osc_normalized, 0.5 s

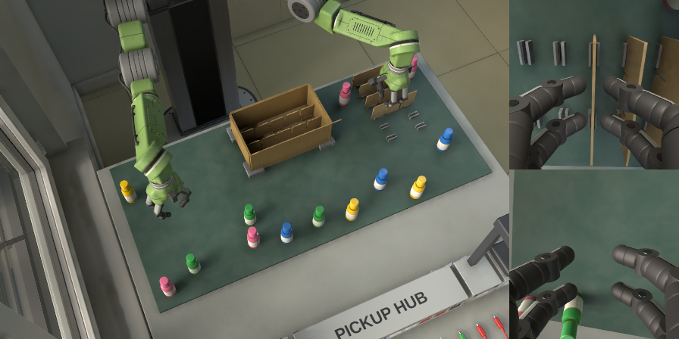R 586 -291 156, 0 0 -100, -26 96 0, 31, tips 19 -23 146, 18 23 147, -18 23 146, -18 -24 147. L 494 453 106, 0 0 -100, -100 0 0, 13, tips 18 15 147, 18 -15 146, -18 -14 146, -18 14 146. Base. Camera 1333 -285 1647, -45 15 -88, 39 92 -4

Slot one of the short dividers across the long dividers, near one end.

[0.000, 0.000, 0.000, 0.000, 0.000, 0.000, 0.51, 0.000, 0.000, 0.000, 0.000, 0.000, 0.000, 0.000, 0.000, 0.000, 0.000, 0.000, 0.000, 0.003, 0.005, -0.212, 0.018, 0.005, 0.000, 0.79, 0.000, 0.000, 0.000, 0.000, 0.000, 0.000, 0.000, 0.000, 0.000, 0.000, 0.000, 0.000, 0.000, 0.000, 0.000]
